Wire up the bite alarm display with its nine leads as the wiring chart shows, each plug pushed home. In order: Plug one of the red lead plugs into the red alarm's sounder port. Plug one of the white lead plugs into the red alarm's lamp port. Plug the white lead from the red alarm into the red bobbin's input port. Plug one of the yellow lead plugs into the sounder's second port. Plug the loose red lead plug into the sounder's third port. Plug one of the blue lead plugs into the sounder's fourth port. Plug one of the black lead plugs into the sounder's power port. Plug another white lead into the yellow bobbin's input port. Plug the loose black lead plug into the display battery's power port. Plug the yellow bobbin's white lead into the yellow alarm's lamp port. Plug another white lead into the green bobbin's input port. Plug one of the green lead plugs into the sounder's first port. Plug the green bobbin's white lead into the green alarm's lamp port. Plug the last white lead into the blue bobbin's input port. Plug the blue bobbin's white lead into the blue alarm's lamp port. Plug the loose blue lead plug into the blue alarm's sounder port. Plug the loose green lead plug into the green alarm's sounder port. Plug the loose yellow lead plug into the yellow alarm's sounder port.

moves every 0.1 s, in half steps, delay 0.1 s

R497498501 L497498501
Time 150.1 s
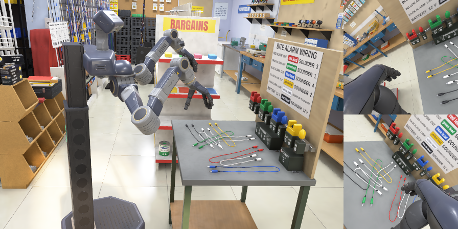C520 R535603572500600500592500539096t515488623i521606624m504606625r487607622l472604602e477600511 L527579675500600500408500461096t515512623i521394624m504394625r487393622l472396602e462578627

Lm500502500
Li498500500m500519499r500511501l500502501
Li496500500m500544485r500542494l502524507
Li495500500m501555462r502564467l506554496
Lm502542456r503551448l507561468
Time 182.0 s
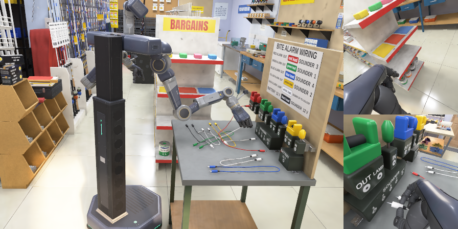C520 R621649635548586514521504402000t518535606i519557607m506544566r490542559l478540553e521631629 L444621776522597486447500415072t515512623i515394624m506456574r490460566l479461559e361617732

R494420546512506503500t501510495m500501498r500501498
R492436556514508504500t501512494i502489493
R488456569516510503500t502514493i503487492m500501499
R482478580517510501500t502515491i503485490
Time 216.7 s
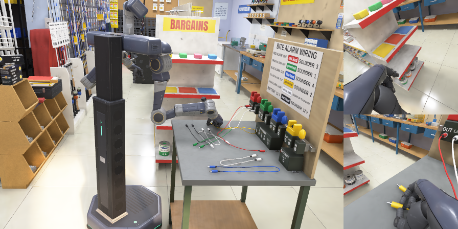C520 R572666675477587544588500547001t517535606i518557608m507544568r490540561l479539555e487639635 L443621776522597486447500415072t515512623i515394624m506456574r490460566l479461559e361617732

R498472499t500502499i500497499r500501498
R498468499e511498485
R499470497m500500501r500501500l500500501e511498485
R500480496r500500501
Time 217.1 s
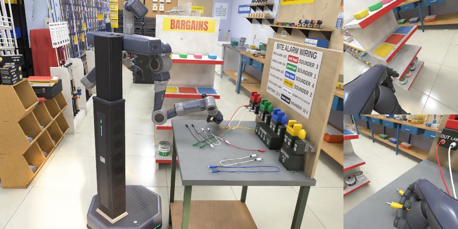C520 R572661675477587544588500547001t517534606i518556608m507544566r490541559l478540553e488639634 L443621776522597486447500415072t515512623i515394624m506456574r490460566l479461559e361617732

hold
hold
hold
R506494492500504500500t501505498i501496497m500500501
R516488485500510500500t501508496i502493495m499500500r500501499l501500499
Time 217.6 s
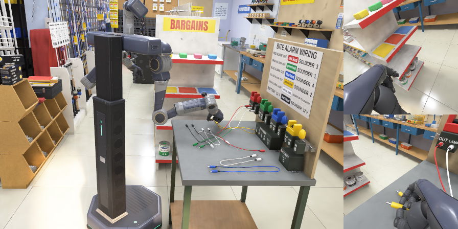C520 R572659675477587544588500547001t517534606i518556608m507544567r490541560l478540554e489639633 L443621776522597486447500415072t515512623i515394624m506456574r490460566l479461559e361617732

R525480474500516500500t501509496i502491495m500500498r500501498l501501498
R533472467500524500500t501509496m500500497
R537468462500532500500m500500497r500501498l500501498
R537470462499536502500m500501498r499501498
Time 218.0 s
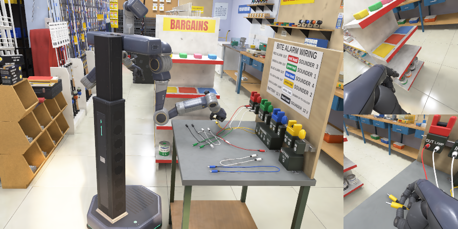C520 R576656671481587546592500538000t517535606i519556608m506544566r490542559l479541553e491639631 L443621776522597486447500415072t515512623i515394624m506456574r490460566l479461559e361617732

R533472462499536502500m500501498
R529474467500536500500
R526476468500538500500
R523476469500538500500
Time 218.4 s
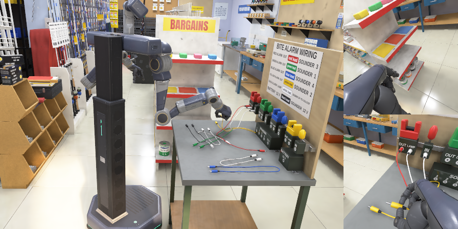C520 R586648663495587550600501509001t518535606i519556608m507545563r490543557l478541552e493639630 L443621776522597486447500415072t515512623i515394624m506456574r490460566l479461559e361617732

R525476470500536500500
R525476470499536502500
R525476470499538502500
R524476472500538500500
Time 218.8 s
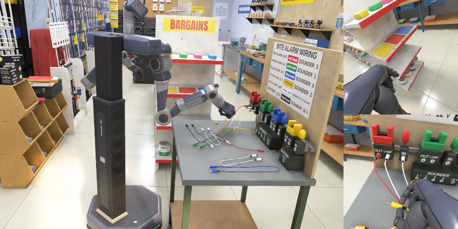C520 R592643656508587549598502480001t518535606i519556608m507545563r490543557l478541552e495639630 L443621776522597486447500415072t515512623i515394624m506456574r490460566l479461559e361617732

R525478470500536500500
R525476470502536501500
R524476472502538501500e530492483
R524476472500538500500
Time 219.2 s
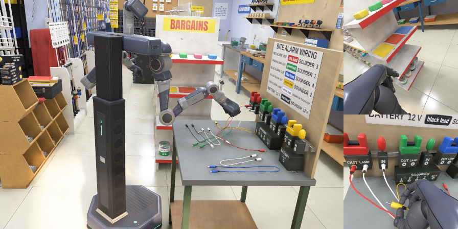C520 R598638649521587545588503453001t518535606i519556608m507545563r490543557l478541552e500638628 L443621776522597486447500415072t515512623i515394624m506456574r490460566l479461559e361617732

R525478470500536500500
R524478472499536502500t501510495r500501499l500500499
R524480472499538502500
R526486472502538501500
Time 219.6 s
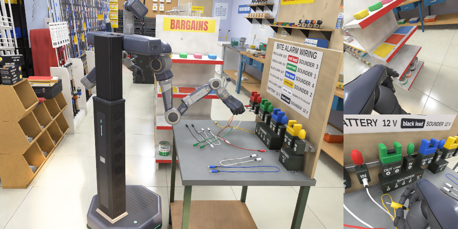C520 R605633643533587537571503430001t518535606i519556608m507545563r490543556l478541551e508635625 L443621776522597486447500415072t515512623i515394624m506456574r490460566l479461559e361617732

R528504473502536501500
R529522476500536500500
R529546480500536500500
R531566481500536500500
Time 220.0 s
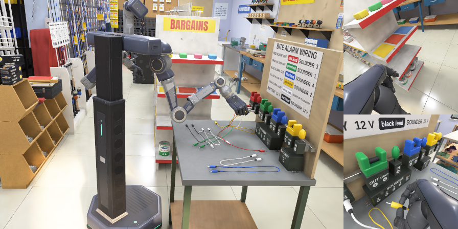C520 R612634637542587527549504413001t518535606i519556608m507545563r490543556l478541551e515633625 L444621776522597486447500415072t515512623i515394624m506456574r490460566l479461559e361617732

R533578482500538500500e517494506
R533580482500538500500t501511494i501490494
R529572485501532498500t502513493i502488493
R524560487501526498500t502515491i503486491
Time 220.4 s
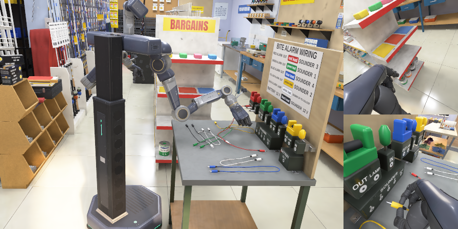C520 R619651633547587515522504403000t517535606i518556608m507545563r490543556l478541551e519632627 L444621776522597486447500415072t515512623i515394624m506456574r490460566l479461559e361617732

R516542490500520500500t502517490i503484489
R510524493500514500500t502518489i504483488
R504510497
Rt502513493i502487492m500500499r500500499l500501500
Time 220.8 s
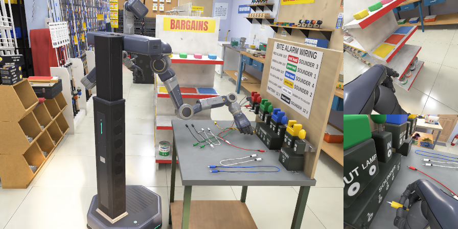C520 R624661630550587507506505400000t518535606i519556608m507545563r490543556l478541551e523630629 L444621776522597486447500415072t515512623i515394624m506456574r490460566l479461559e361617732

Rt501509496i502491495l500501499
hold
R498500499502500501500l501500500
R502498501501500503500
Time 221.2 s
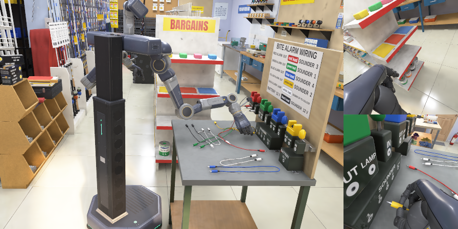C520 R624661630550587507506505400000t518535606i519556608m507545562r490543555l478542550e523630629 L443621776522597486447500415072t515512623i515394624m506456574r490460566l479461559e361617732

R506498501499500506500
R509498500499500511500
R510498498500500513500
R512498499499500511500
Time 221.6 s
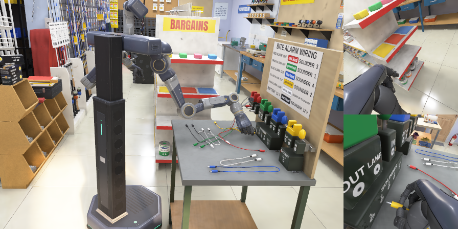C520 R625661631545589507505505400000t518535606i520556608m507545562r490543555l478542550e527628630 L444621776522597486447500415072t515512623i515394624m506456574r490460566l479461559e361617732

R511498501
R508498502
R507496499
R507498499
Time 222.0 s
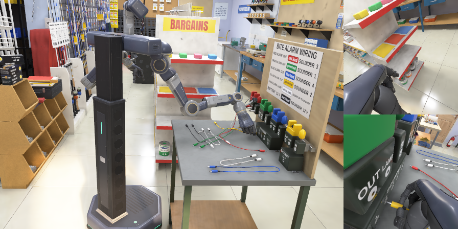C520 R627661631541591507505505400000t518535606i520556608m507545562r490543555l478542550e531625631 L444621776522597486447500415072t515512623i515394624m506456574r490460566l479461559e361617732

Rt502511494i501489493m500500501r500500501
R504498502t502513493i502487492
R502498501t502515491i502486490
Rt503516490i504484489
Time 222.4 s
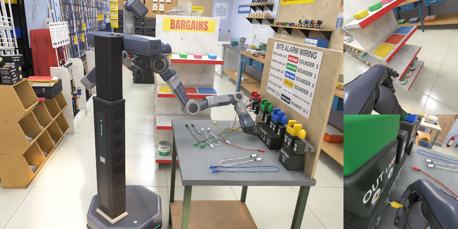C520 R628661631541591507505505400000t517536606i518556608m507545562r490543556l478542550e532624631 L444621776522597486447500415072t515512623i515394624m506456574r490460566l479461559e361617732

Rt503518489i504483488
Rt503519488i504482487
R505498498500502500500
R511498501500504500500
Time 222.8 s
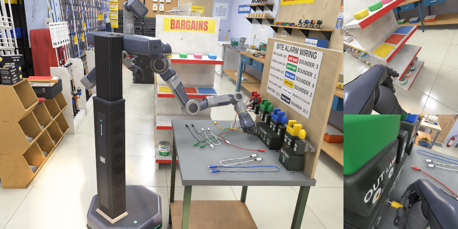C520 R628661631541591507505505400000t517536606i518556608m507545563r490543556l478542550e532624631 L443621776522597486447500415072t515512623i515394624m506456574r490460566l479461559e361617732

R515496500500506500500
R517498501500506500500
R517496501
R515496500
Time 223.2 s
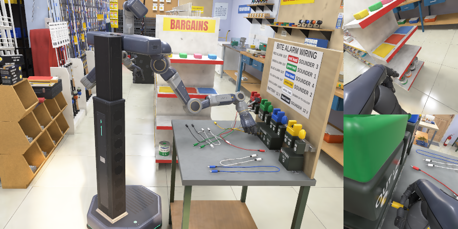C520 R630661631540591505501505400000t517536606i518556608m507545563r490543556l478542550e535622632 L443621776522597486447500415072t515512623i515394624m506456574r490460566l479461559e361617732

R515496500
R515496500
R515496500
R513498500
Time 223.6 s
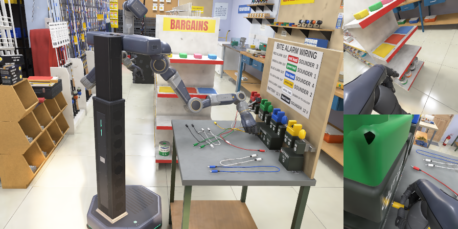C520 R631661631541591505501505400000t515536606i518556608m507545563r490543556l478542550e536621633 L443621776522597486447500415072t515512623i515394624m506456574r490460566l479461559e361617732

R513496501
R513496500
R515496500
R517498501
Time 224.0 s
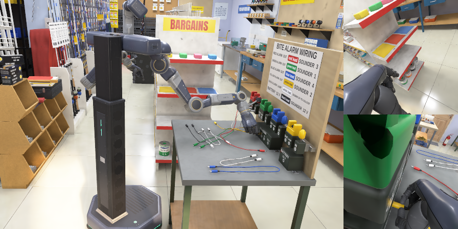C520 R632661631540591505500505400000t515536605i518557608m507545563r490543556l478542550e537620633 L443621776522597486447500415072t515512623i515394624m506456574r490460566l479461559e361617732

R517498501
R517496501
hold
hold
R509498500
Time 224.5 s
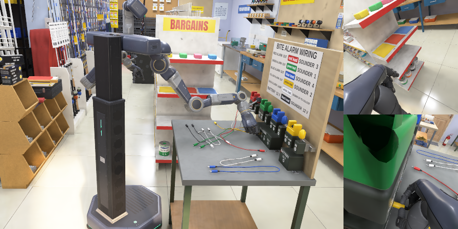C520 R632661631540591505500505400000t514536605i518557608m507545563r490543556l478542550e537620633 L443621776522596486447500415072t515512623i515394624m506456574r490460566l479461559e361617732

R501498498
R499498497
hold
hold
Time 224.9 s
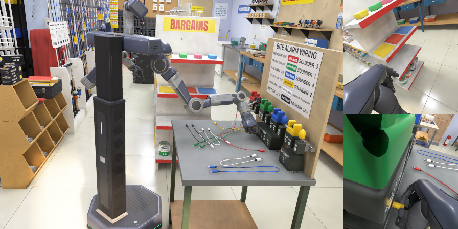C520 R632661631541591505501505400000t515536605i518557608m507545563r490543556l478542550e536621633 L444621776522597486447500415072t515512623i515394624m506456574r490460566l479461559e361617732

Rt504514492i503485490
R501498498t501505497i501495497
Rt500499500i500501500
Rt499498500i499502500
Rt500496502i500503500
Rt500495502i499504500
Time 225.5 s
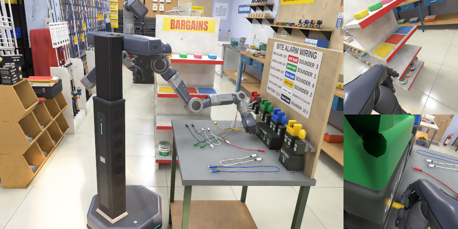C520 R632661631541591505501505400001t515535605i518558609m507545563r490543556l478542550e536621633 L443621776522597486447500415072t515512623i515394624m506456574r490460566l479461559e361617732

R496498498t501494500i499506499m500499505r500498503l500498504
R492492498t502498499i499504499m500499506r500499503l500499503
R484482497m500500506r500498506l501498506
R478470496t502501500m500500506r500499503l500499502e491506487
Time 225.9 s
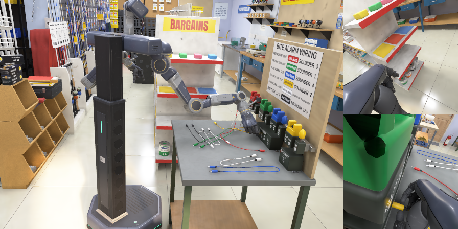C520 R632660631541591505501505400010t515529606i518564608m507544567r490542558l478541553e536621632 L444621776522597486447500415072t515512623i515394624m506456574r490460566l479461559e361617732

R473456492m500500505r500500502l501498503
R469444486500502500500m500499504r500500502l501499503
R473432477m500500502
R479422468499502497500r500500502
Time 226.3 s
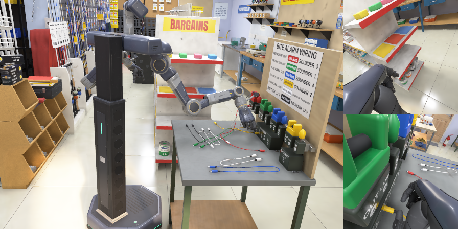C520 R626651629541591505500505400009t517530606i518564608m507544573r490541562l479539557e533623630 L444621776522597486447500415072t515512623i515394624m506456574r490460566l479461559e361617732

R485420457r500500502l500500501
R489426448499502497500
R493442435497504496500e505490469
R491460425497504496500r500499501
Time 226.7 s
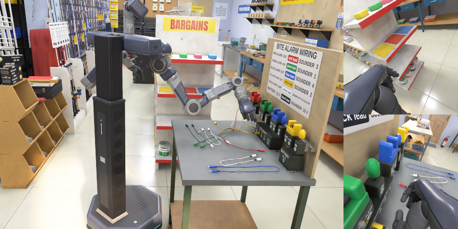C520 R623634620543590504499504400009t517530606i518564608m507544574r490541565l479539559e533622626 L444621776522597486447500415072t515512623i515394624m506456574r490460566l479461559e361617732

R488482417498504495500
R487502414496504494500
R488526422495504496500
R490544431497504496500
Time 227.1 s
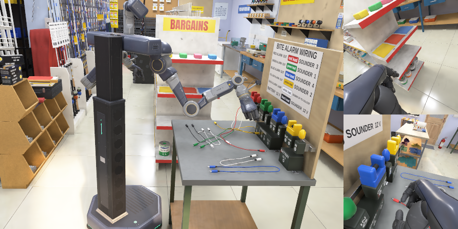C520 R621630603546589500496502400009t517530606i518564608m507544574r490540566l479539559e530623619 L444621776522597486447500415072t515512623i515394624m506456574r490460566l479461559e361617732

R491566443498504495500
R493578455e460522495
R493576464499502497500e467516496
R494566471499502497500
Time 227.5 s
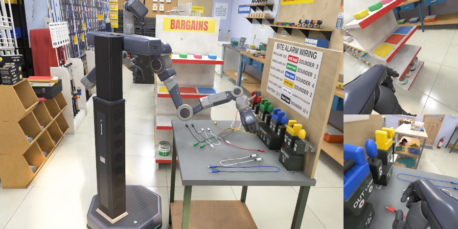C520 R619644590548587498494501400009t517530606i518564608m507544574r490540566l479539559e523627618 L444621776522597486447500415072t515512623i515394624m506456574r490460566l479461559e361617732

R494548480499502497500
R495530487
R496514494
hold
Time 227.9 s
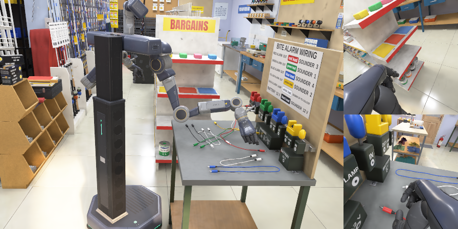C520 R619655585550587497493501400009t517530606i518564608m507544574r490540566l479539559e519629618 L444621776522597486447500415072t515512623i515394624m506456574r490460566l479461559e361617732

hold
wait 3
R500496500
hold
hold
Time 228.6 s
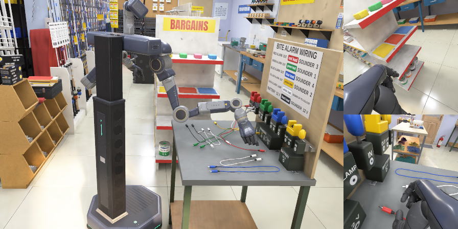C520 R619655584550587497493500400009t517530606i518564608m507544574r490540566l479539559e518630618 L444621776522597486447500415072t515512623i515394624m506456574r490460566l479461559e361617732

hold
R504510500498502499500
R516522499498504499500
R525532498500504500500
